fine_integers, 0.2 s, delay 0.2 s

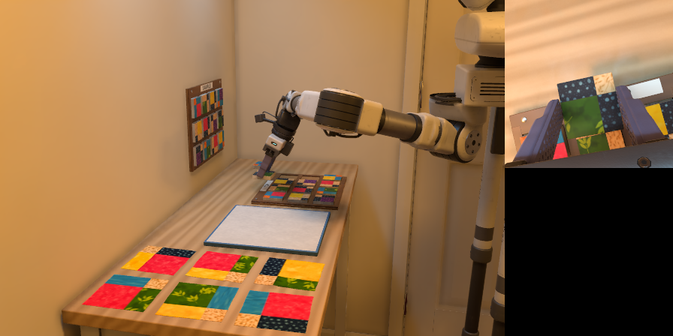R 750 -112 867, 43 -2 -90, -6 -100 0, 55. Base. Camera 414 1336 1283, 24 -93 -26, -97 -25 -1
74953,-11163,86744,30546,-868,6886,5462,0,0,0

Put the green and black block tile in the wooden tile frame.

67494,-19676,86459,30578,-379,6836,4473,-4,29,2
